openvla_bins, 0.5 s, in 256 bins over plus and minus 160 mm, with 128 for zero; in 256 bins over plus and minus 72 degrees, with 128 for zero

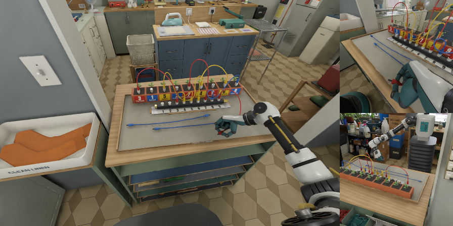R 247 104 709, -43 83 36, -57 -56 61, 2, tips 18 34 107, 19 57 107, 7 45 62, -10 42 56, -22 41 51. Base. Head -13 45. Camera 644, 0 -69 -72

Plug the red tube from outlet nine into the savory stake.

186 101 100 128 128 128 0 128 128 128 128 128 128 128 128 128 128 128 128 128 128 128 128 128 128 128 128
